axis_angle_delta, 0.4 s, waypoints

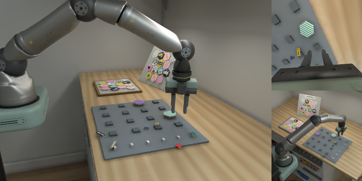R 642 -252 894, 0 0 -100, 92 -39 -1, 33. Camera 264 -940 1230, 27 91 -32, 96 -29 0

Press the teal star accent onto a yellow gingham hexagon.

position: 0.9 -8.4 -1.3; rotation: -0.01 -0.03 -1.00 11.7
